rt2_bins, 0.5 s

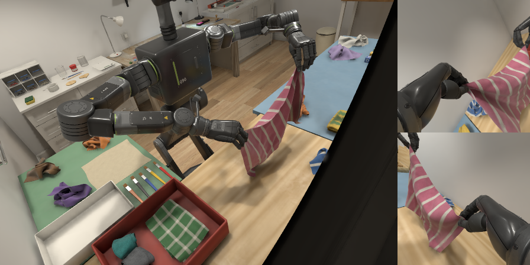R 443 -107 1064, 16 50 -85, 84 38 38, 0, tips 15 39 125, 22 53 126, 5 52 126, -13 47 122, -28 49 110. L 460 235 1181, 37 -29 -88, -70 54 -47, 0, tips 15 -44 124, 23 -53 126, 4 -50 126, -12 -47 121, -28 -49 110. Base. Camera 845 -559 1619, -63 44 -64, 67 72 -17

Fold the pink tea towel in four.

0 137 125 144 92 108 133 255 128 128 128 128 128 128 128 128 128 128 128 128 128 128 128 130 144 95 134 136 133 255 128 128 128 128 128 128 128 128 128 128 128 128 128 128 128 128 128 128
